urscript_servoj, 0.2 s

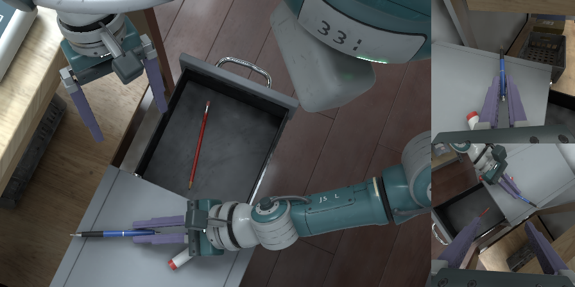R joints -36 90 40 143 -95 67 1, 281 -218 311, 35 27 -90, 78 -62 12, 80. L joints 46 -2 -81 49 -90 11 -45, 414 -165 135, 39 -78 -48, -90 -44 0, 11. Torso joints 400. Camera 388 -40 965, -18 -9 -98, -40 91 -1
servoj([-0.6283, 1.5643, 0.6924, 2.4944, -1.6534, 1.1720, 0.0158]) # right
rq_move(0) # right
servoj([0.7949, -0.0280, -1.4072, 0.8599, -1.5644, 0.1995, -0.7916]) # left
rq_move(220) # left
set_torso([0.400])

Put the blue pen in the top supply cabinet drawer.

servoj([0.6013, 0.0795, -1.2124, 1.0752, -1.4174, 0.1797, -1.1570]) # left
rq_move(254) # left
